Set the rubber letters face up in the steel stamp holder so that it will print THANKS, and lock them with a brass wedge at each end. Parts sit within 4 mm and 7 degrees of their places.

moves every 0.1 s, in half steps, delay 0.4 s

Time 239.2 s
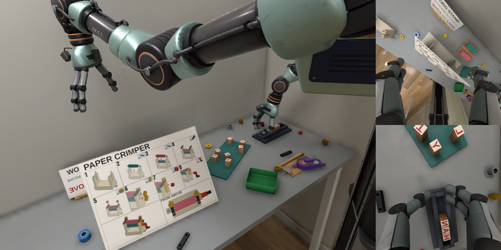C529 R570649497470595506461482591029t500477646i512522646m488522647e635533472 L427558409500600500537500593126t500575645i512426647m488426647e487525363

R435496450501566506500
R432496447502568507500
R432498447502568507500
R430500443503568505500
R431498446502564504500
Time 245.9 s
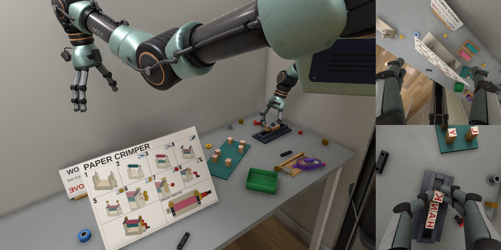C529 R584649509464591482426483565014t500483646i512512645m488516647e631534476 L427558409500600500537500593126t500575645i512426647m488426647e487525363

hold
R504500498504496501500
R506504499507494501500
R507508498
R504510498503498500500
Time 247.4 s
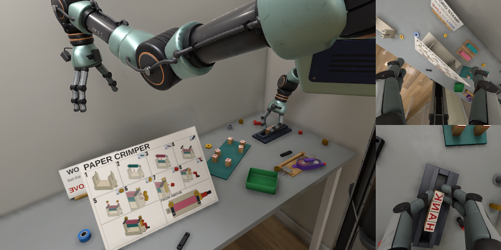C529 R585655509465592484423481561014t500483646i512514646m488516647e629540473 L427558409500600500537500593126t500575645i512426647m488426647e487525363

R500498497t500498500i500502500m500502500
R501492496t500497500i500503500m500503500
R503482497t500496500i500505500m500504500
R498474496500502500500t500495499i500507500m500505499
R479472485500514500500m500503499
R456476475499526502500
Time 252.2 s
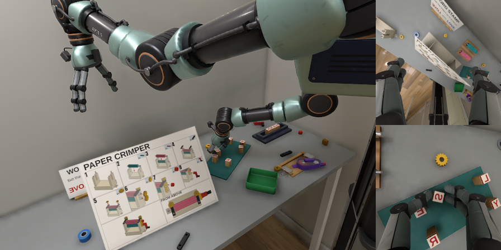C529 R517657474489589544580481558021t500481645i512518646m488519646e593577420 L427558409500600500537500593126t500575645i512426647m488426647e487525363

Rt500517492i500488495m500487495
hold
Rt500512495i500493497m500485494
Rt500508497i500499500m500486495
Rt500506498i500502501m500487496
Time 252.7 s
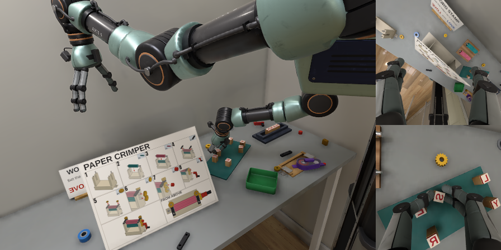C529 R517657474489589544579481558011t500487644i512511645m488518647e593577420 L427558409500600500537500593126t500575645i512426647m488426647e487525363

R501496498t500506498
R501486498t500505498i500503501m500488496
R503472500t500505499m500489497
R518456507502490501500t500504499i500503502m500490497
R536450516502478501500t500504499m500489496
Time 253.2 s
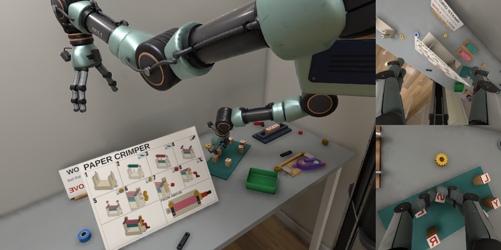C529 R517657474489589544580481558008t500488644i512506643m488519647e593577420 L427558409500600500537500593126t500575645i512426647m488426647e487525363

R562462528500460500500t500504498i500502501m500491497
R579476539500446500500t500502499i500502501m500493498
R587488542500438500500t500502499i500503501
R581492540500436500500t500502500
R576494539500434500500t500503499
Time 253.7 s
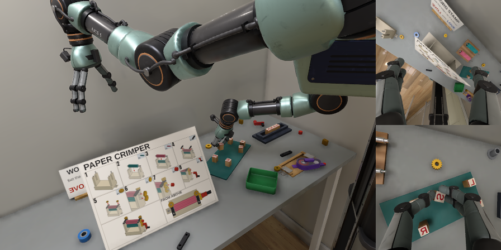C529 R523648477482589543570481569010t500486645i512509645m488518647e606575424 L427558408500600500537500593126t500575645i512426647m488426647e487525363

R572496535500434500500t500504499i500499500m500492498
R569498533499436502500
R566498530499440502500t500504499i500500501m500494498
R557496528500448500500t500503499i500501500m500495498
R546496522500458500500t500502499i500502500m500496498
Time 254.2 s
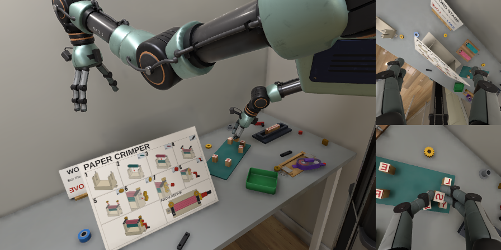C529 R543646487462589526520481596013t500485645i512512645m488517647e632554452 L427558409500600500537500593126t500575645i512426647m488426647e487525363

R539498519500464500500i500502500m500496499
R537498518500466500500m500497499
R539498516500464500500t500504499i500500501m500495499
R537498518500466500500t500506498i500498499m500493498
R539498519500466500500
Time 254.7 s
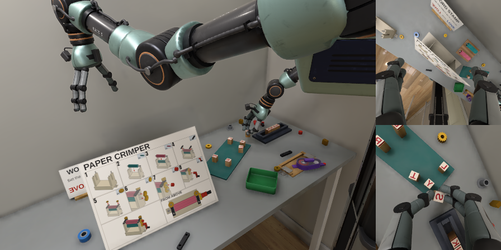C529 R557646494454589506478482596014t500484646i512512646m488517647e635537469 L427558409500600500537500593126t500575645i512426647m488426647e487525363

R542500519500466500500i500498499
R551502523500460500500t500504499i500500501m500494498
R561502529500454500500t500503499
R557504528502458501500i500501500
R543508523502470501500t500502499i500501500m500495498
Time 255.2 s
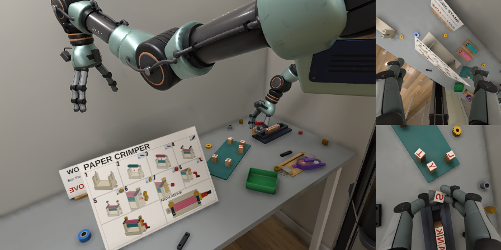C529 R567646499455589492450482584012t500485645i512511645m488517647e634532475 L427558409500600500537500593126t500575645i512426647m488426647e487525363

R528510510500482500500i500502500m500496499
R513508500500492500500t500501500
R504506498t500503499i500501500m500495499
R501502498t500504499i500499500m500494498
hold
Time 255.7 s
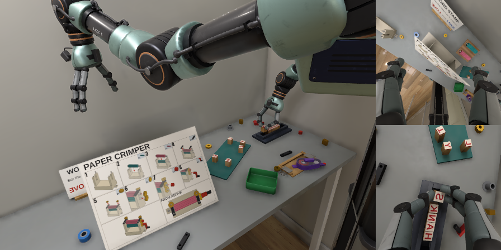C529 R579649506459589479427482566013t500484646i512512646m488517647e631535475 L427558409500600500537500593126t500575645i512426647m488426647e487525363

Ri500499500m500495498
Rt500503499
Rt500502499i500501500m500496499
Rm500497499
R504500498504498501500i500502500
R507504498507496504500t500503499i500501500m500496499
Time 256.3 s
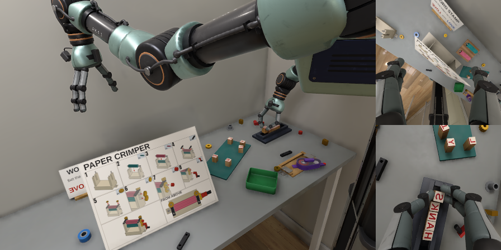C529 R580650506459589479426482565013t500485646i512512646m488517647e630537474 L427558409500600500537500593126t500575645i512426647m488426647e487525363

R505508497506496502500t500504499i500499500m500494499
R504510498t500506498i500497499m500493498
R501510498
R501510498t500504499i500499500m500494498
R501508498t500502499i500501500m500495498
R503506497i500502501
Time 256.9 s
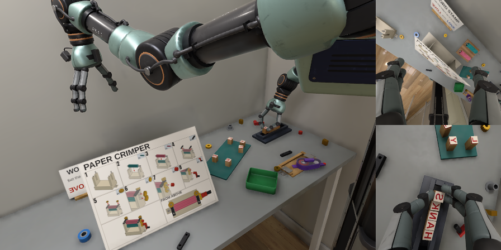C529 R580652506458589481425478562014t500485646i512513646m488517647e630538473 L427558409500600500537500593126t500575645i512426647m488426647e487525363

R504504498t500501500m500496499
R501502498m500496499
R501500498t500503499m500495498
Rm500496499
Rt500503499
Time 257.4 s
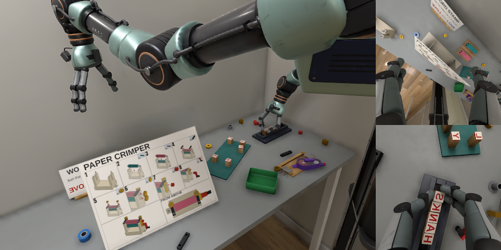C529 R581654506459589481425478562013t500485646i512512646m488517647e629542471 L427558409500600500537500593126t500575645i512426647m488426647e487525363

Rt500502499i500501500m500497499
Rm500497499
Rt500501500m500499500
R503498497t500499500m500501500
Rt500498500i500502500m500502500
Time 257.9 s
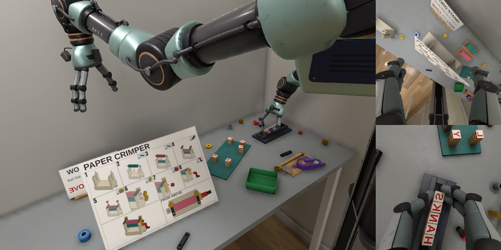C529 R581655506459589481425478562014t500484646i512513646m488517647e629542471 L427558409500600500537500593126t500575645i512426647m488426647e487525363

R501494498t500497500i500503500m500503500
R501484498t500496500i500505500m500504500
R498474496t500494500i500506501m500504500
R481470482500492500500m500502500
R463472467500482500500i500504500
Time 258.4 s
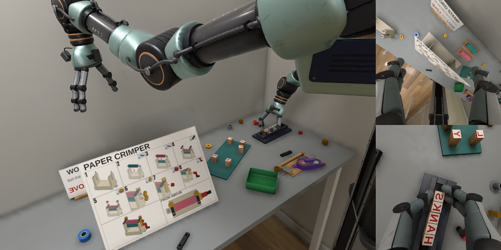C529 R581655506459589481425478562018t500482646i512515646m488519647e629542471 L427558409500600500537500593126t500575645i512426647m488426647e487525363

R441480449499468502500
R423488437497454500500
R413494429497444497500i500501500m500500499
R412496428497442497500
R416498432498446499500
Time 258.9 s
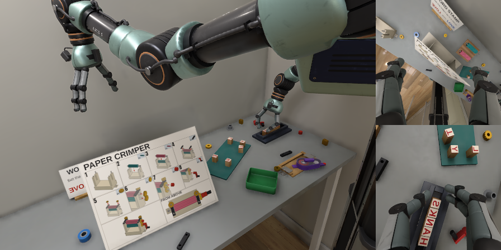C529 R574649500461589476418479552028t500476646i512521646m488522647e630537474 L427558409500600500537500593126t500575645i512426647m488426647e487525363

R424498438498452499500
R441500449500464497500
R456502462498476499500
R470504473500486500500
R484504485500492500500
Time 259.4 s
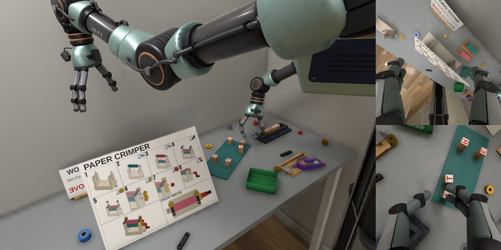C529 R552649483478589459402480509029t500476646i512522646m488522646e619553468 L427558409500600500537500593126t500575645i512426647m488426647e487525363

R496502492
hold
R501498496
hold
hold
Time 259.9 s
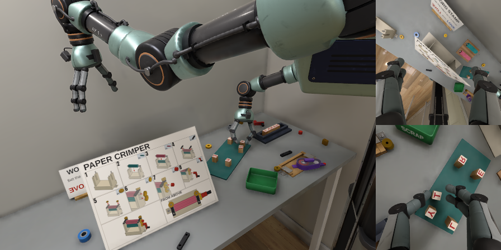C529 R545650477485589456402481496029t500476646i512522646m488522646e612559464 L427558409500600500537500593126t500575645i512426647m488426647e487525363

R501498498
hold
R501506498
R501516498
R501524498
R500526497
R500520497
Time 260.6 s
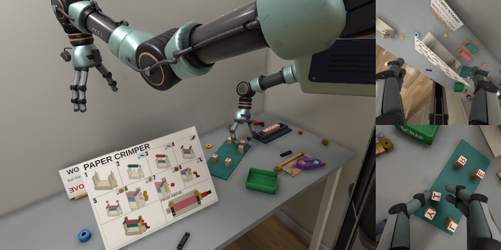C529 R545651477485589456402481497029t500476646i512522646m488522646e612560464 L427558409500600500537500593126t500575645i512426647m488426647e487525363

R500514497
R501506498
hold
hold
hold
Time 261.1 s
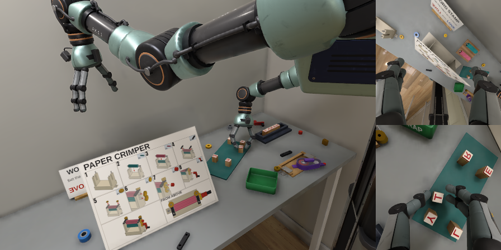C529 R545657477485589456402481497029t500476646i512522646m488522646e608563461 L427558409500600500537500593126t500575645i512426647m488426647e487525363

Rt500504499i500497500m500497500
Rt500506499i500496500m500496500
Ri500496500m500496500
Rt500505500i500496500m500496500
Ri500496500m500496500
Rt500502500i500499500m500499500
Rt500510496i500492497m500492497
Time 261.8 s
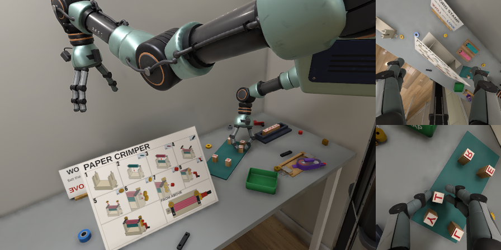C529 R545657477485589456402481497022t500480645i512519646m488520646e608563461 L427558409500600500537500593126t500575645i512426647m488426647e487525363

Rt500518491i500487494m500485494
Rt500518491i500486495m500484494
Rt500515493i500491497m500483494
Rt500511496i500497500
Rt500509497i500501501m500484494
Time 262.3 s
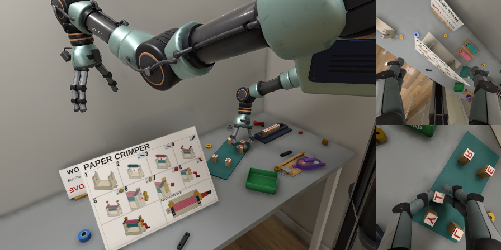C529 R545657477485589456402481497013t500485644i512513645m488517646e608563461 L427558409500600500537500593126t500575645i512426647m488426647e487525363

Rt500507498i500502501m500485495
R501486498t500505499i500504502m500487496
R501472498500498500500t500503499i500505502m500489496
R506450502500492500500t500502499i500506502m500490497
R512432507500482500500t500501500i500505502m500492498
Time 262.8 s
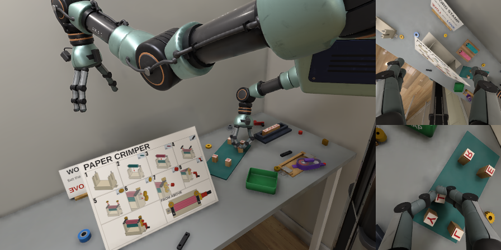C529 R545657477485589456402481497006t500489643i512503642m488519647e608563461 L427558409500600500537500593126t500575645i512426647m488426647e487525363

R531432523500466500500t500501500i500505502m500493498
R549444538500450500500t500502499i500503501m500492497
R560462547500440500500m500493498
R560476547500434500500t500504499i500499500m500493498
R555486543500434500500t500506499m500492498
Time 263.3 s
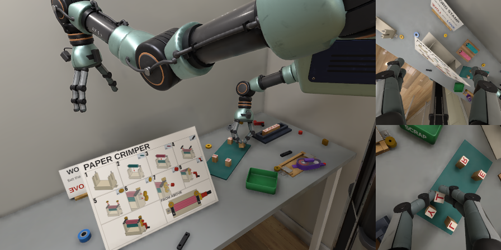C529 R547646478489589455403481488011t500485645i512510645m488518647e614556468 L427558409500600500537500593126t500575645i512426647m488426647e487525363

R554490539500434500500t500508498i500497499m500491497
R552492537500434500500t500507497m500492497
R552494537500432500500t500504498i500501500m500493498
R552494537501432498500t500502499i500502501m500494498
R551496536501432498500t500501500i500503501m500495498
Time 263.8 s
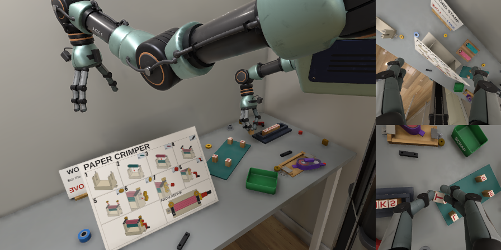C529 R562639490514589456424481438012t500485646i512511645m488517647e612552474 L427558409500600500537500593126t500575645i512426647m488426647e487525363

R550498533500432500500
R550498533500434500500
R552498535500434500500
R552500535500434500500m500496499
R556502536500434500500
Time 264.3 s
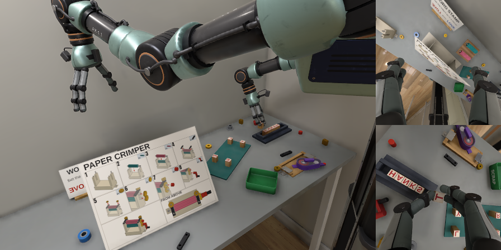C529 R575638501536589471472481406013t500484646i512512645m488517647e612551474 L427558409500600500537500593126t500575645i512426647m488426647e487525363

R558504537502434501500
R561508539502434501500
R563514543500436500500
R556524538500446500500
R549532532500456500500
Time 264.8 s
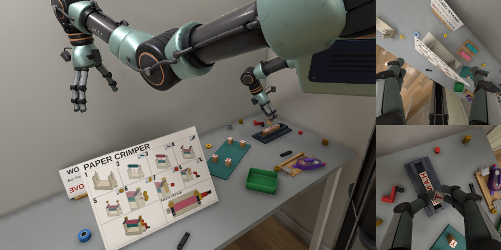C529 R589639512546589496530481406014t500484646i512512646m488517647e620545475 L427558409500600500537500593126t500575645i512426647m488426647e487525363

R533534519502470501500
R516532508503482500500
R506522499
R503510497500496500500
R501502498
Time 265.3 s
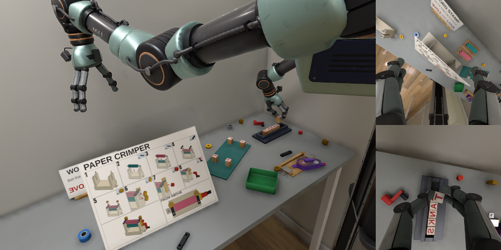C529 R603645522542589518570481431014t500484646i512512646m488517647e626542474 L427558409500600500537500593126t500575645i512426647m488426647e487525363

hold
hold
hold
R500502497502496501500
R498508499500492503500
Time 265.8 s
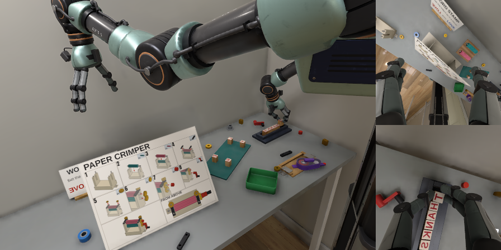C529 R604650523541589521574481436014t500484646i512512646m488517647e626545471 L427558409500600500537500593126t500575645i512426647m488426647e487525363

R498510499499492502500
R498510499
R500510497
R501510496
R500508497
R498506496
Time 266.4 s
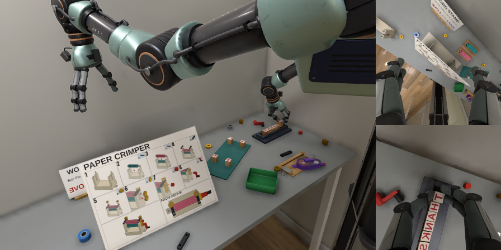C529 R604652523539589523577481439014t500484646i512512646m488517647e625547470 L427558409500600500537500593126t500575645i512426647m488426647e487525363

R498504496
hold
R500498497
R500498497
hold
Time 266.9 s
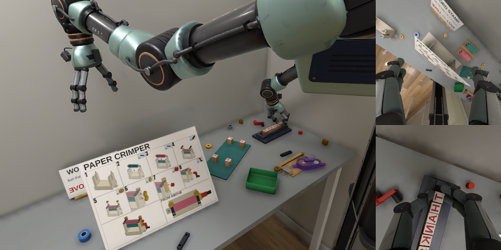C529 R603655523539589523577481439014t500484646i512512646m488517647e624550468 L427558409500600500537500593126t500575645i512426647m488426647e487525363

hold
Rt500502499m500497499
Rt500501500m500499500
Rt500499500i500501500m500501500
R501494498t500498500i500503500m500502500
R503482497t500496500i500504500m500504500
R505470494t500495500i500505500m500505500
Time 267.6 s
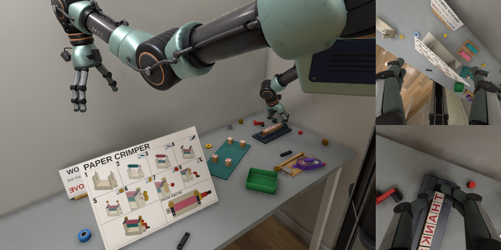C529 R603655523539589523577481439014t500484646i512512646m488517647e623550468 L427558409500600500537500593126t500575645i512426647m488426647e487525363

R526464475501502498500t500494500i500506501m500504500
R552466449504506495500i500505501m500501500
R578474424506510492500t500498500i500504501
R592486410506512489500t500500499
R600494403506512489500i500502500
